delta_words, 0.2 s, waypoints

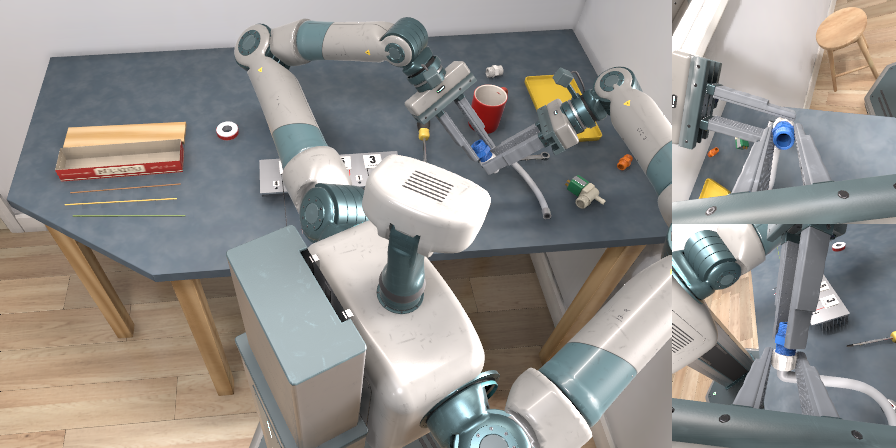R 311 876 812, -77 63 -8, 19 34 92, 32. L 288 853 827, 62 69 -38, -77 44 -47, 28. Base. Camera 1833, 0 80 60, 100 0 0

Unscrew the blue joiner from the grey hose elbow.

R right 1 down 1 near 1 tipaway 0 close 32 L left 1 up 1 cw 1 open 14
